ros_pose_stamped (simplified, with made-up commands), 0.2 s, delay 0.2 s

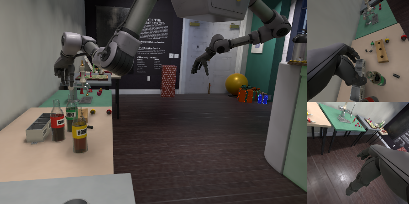R 336 -388 1040, 0 0 -100, 100 0 0, 96, tips 15 -12 123, 26 105 124, 5 106 125, -16 106 122, -40 102 103. L 498 401 1006, 0 0 -100, -100 -2 0, 61, tips 15 -9 124, 24 -87 125, 5 -82 125, -11 -40 66, -27 -37 60. Base. Camera -593 760 1188, 75 -62 -24, -63 -78 3
right_pose: {position: {x: 0.3359, y: -0.3875, z: 1.0402}, orientation: {x: -0.707, y: -0.707, z: 0.000, w: 0.001}}
right_gripper: {position: 0.0960}
right_thumb: {thumb_x: 0.0150, thumb_y: -0.0120, thumb_z: 0.1231}
right_index: {index_x: 0.0259, index_y: 0.1054, index_z: 0.1244}
right_middle: {middle_x: 0.0050, middle_y: 0.1063, middle_z: 0.1253}
right_ring: {ring_x: -0.0161, ring_y: 0.1062, ring_z: 0.1217}
right_little: {little_x: -0.0397, little_y: 0.1020, little_z: 0.1032}
left_pose: {position: {x: 0.4984, y: 0.4006, z: 1.0063}, orientation: {x: -0.714, y: 0.700, z: 0.001, w: 0.000}}
left_gripper: {position: 0.0607}
left_thumb: {thumb_x: 0.0153, thumb_y: -0.0087, thumb_z: 0.1244}
left_index: {index_x: 0.0241, index_y: -0.0867, index_z: 0.1254}
left_middle: {middle_x: 0.0050, middle_y: -0.0821, middle_z: 0.1253}
left_ring: {ring_x: -0.0113, ring_y: -0.0400, ring_z: 0.0660}
left_little: {little_x: -0.0270, little_y: -0.0373, little_z: 0.0596}
base: {forward: 0.0000, left: 0.0000, turn_left: 0.000}

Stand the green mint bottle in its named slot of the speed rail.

right_pose: {position: {x: 0.3360, y: -0.3876, z: 1.0403}, orientation: {x: -0.707, y: -0.707, z: 0.000, w: 0.000}}
left_pose: {position: {x: 0.4813, y: 0.3956, z: 0.9702}, orientation: {x: -0.714, y: 0.700, z: 0.001, w: -0.002}}
left_gripper: {position: 0.0511}
left_thumb: {thumb_x: 0.0153, thumb_y: -0.0164, thumb_z: 0.1238}
left_index: {index_x: 0.0237, index_y: -0.0791, index_z: 0.1254}
left_middle: {middle_x: 0.0050, middle_y: -0.0778, middle_z: 0.1248}
left_ring: {ring_x: -0.0113, ring_y: -0.0400, ring_z: 0.0655}
left_little: {little_x: -0.0269, little_y: -0.0374, little_z: 0.0590}
base: {forward: 0.0000, left: 0.0001, turn_left: 0.000}
